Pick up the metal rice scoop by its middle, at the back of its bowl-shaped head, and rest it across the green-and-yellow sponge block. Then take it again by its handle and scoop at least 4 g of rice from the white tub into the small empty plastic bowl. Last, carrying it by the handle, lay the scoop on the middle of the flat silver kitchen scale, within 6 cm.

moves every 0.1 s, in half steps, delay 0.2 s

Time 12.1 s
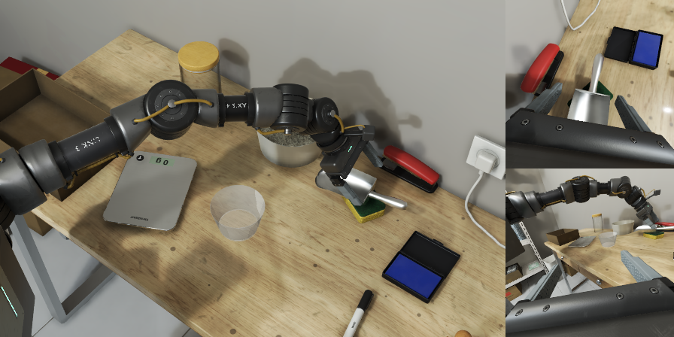C549 R484773375480507598598496520110e458788260 L564788490559580488451523416090e461724482

L554506459535498483500
L549510465533498483493
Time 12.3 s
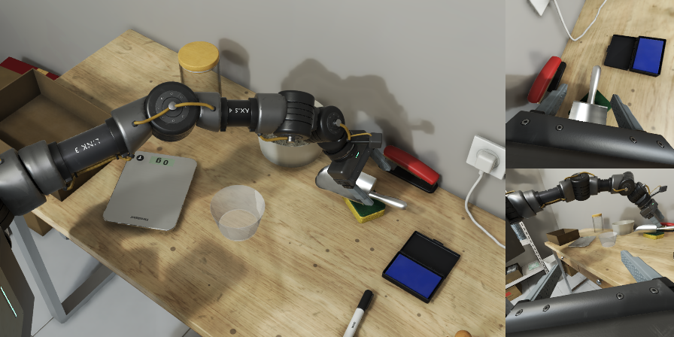C549 R484773375480507598598496520110e458788260 L568787487563578495452533418080e462724480

L537528481524498489500
L526546498513500494496
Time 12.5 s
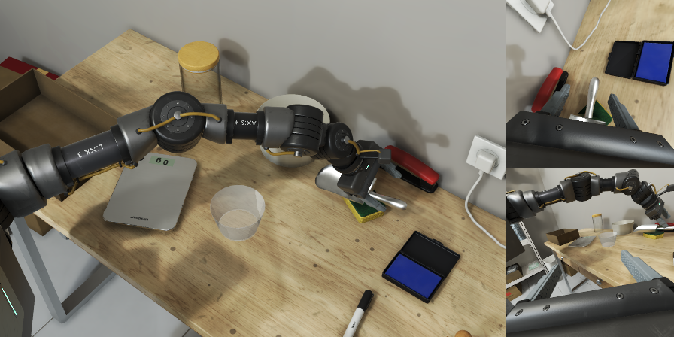C549 R484774375480507598598496520110e458788260 L575788482568573507456548424064e466727472

L516554513
L511548517501500498500
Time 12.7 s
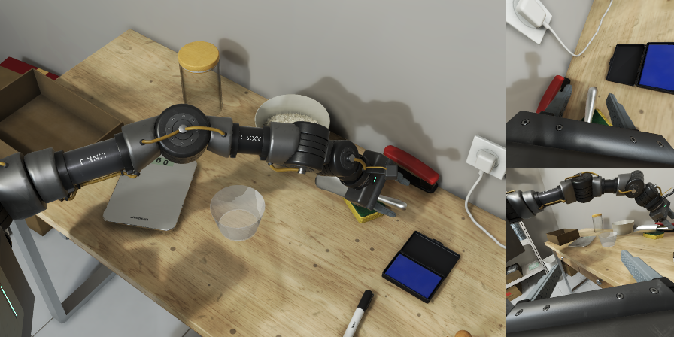C549 R484774375480507598598496520110e458788260 L578789480570571512458554427064e467729469

L505528511
hold
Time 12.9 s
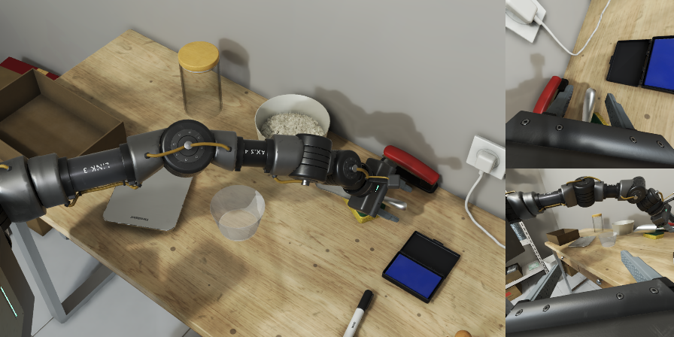C549 R484774375480507598598496520110e458788260 L580795481570570513458556428060e469734466

hold
hold
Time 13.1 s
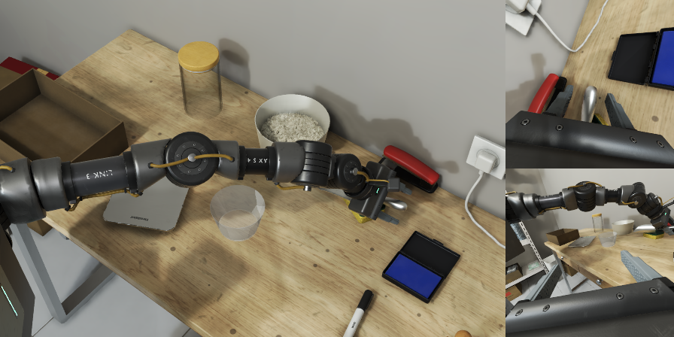C549 R484774375480507598598496520110e458788260 L580799483570570513458556428060e469739463

L500500500
L500500500500500500482
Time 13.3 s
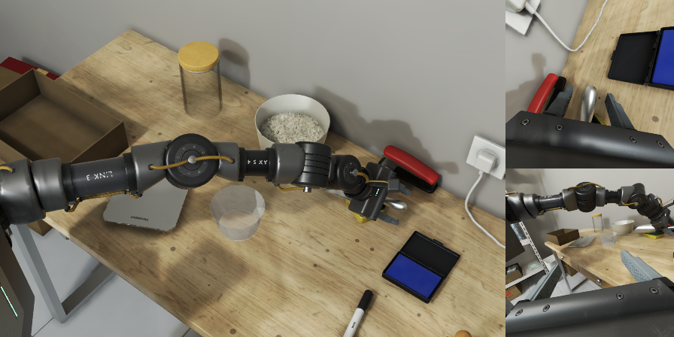C549 R484773375480507598598496520110e458788260 L580799482571570513458556428060e469739463

L501500498
L501498498500500500460
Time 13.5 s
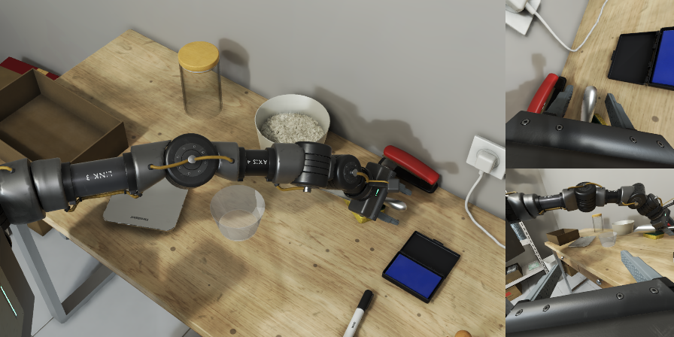C549 R484774375480507598598496520110e458788260 L580799482571570513458556428060e469739463

L499500497500500500460
L500500500500500500472
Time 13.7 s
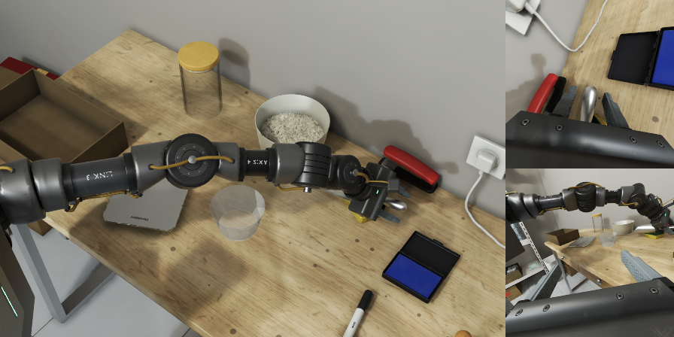C549 R484774375480507598598496520110e458788260 L580799482571570513458556428035e470739463

hold
hold
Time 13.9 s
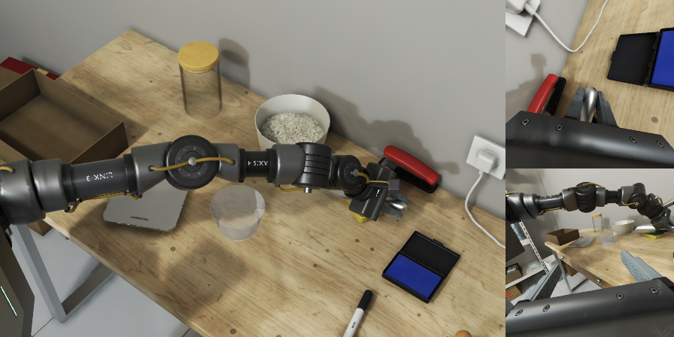C549 R484774375480507598598496520110e458788260 L580799482571570513458556428022e470739463

hold
L498468499
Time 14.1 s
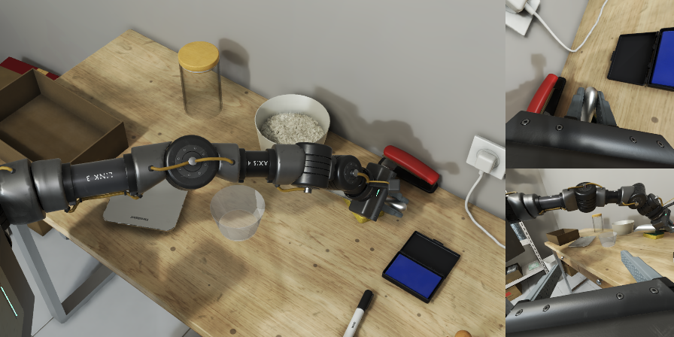C549 R484774375480507598598496520110e458788260 L580799482571570513458556428022e470739463

L497436501
L493404507497502498500
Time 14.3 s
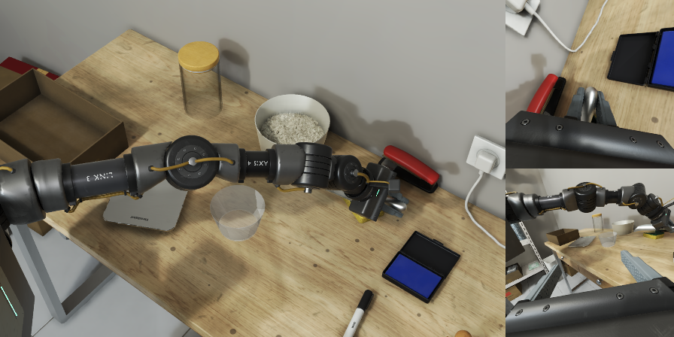C549 R484774375480507598598496520110e458788260 L580799482571570513458556428021e470738463

L483402511492508497500
L467412524484516495500
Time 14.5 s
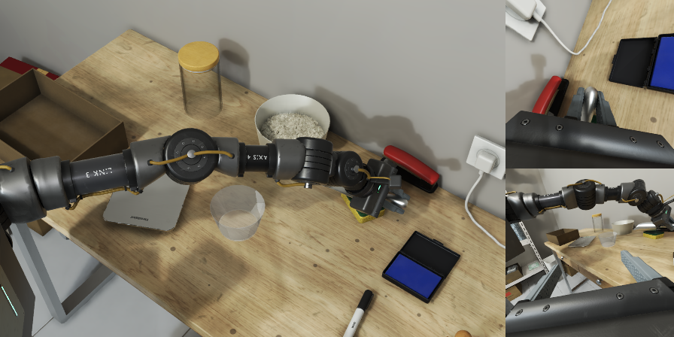C549 R484774375480507598598496520110e458788260 L580791482571569513458556428021e468731466

L454434534477522492500
L443448544472526488500
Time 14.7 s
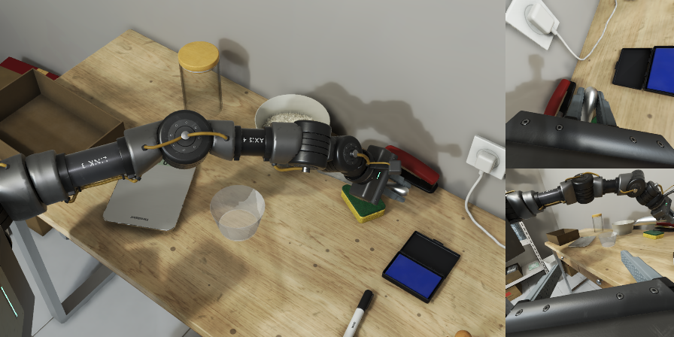C549 R484774375480507598598496520110e458788260 L579781483572569509457554428021e465723474

L440450544470528487500
L439450541471530486500
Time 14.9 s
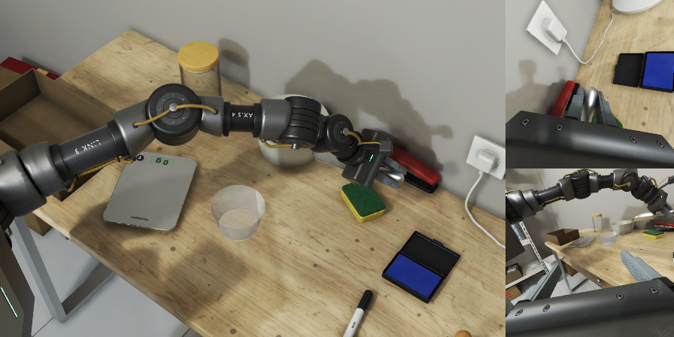C549 R484774375480507598598496520110e458788260 L574775487575566498453550427021e457720487

L440450540471530486500
L439452541470528487500
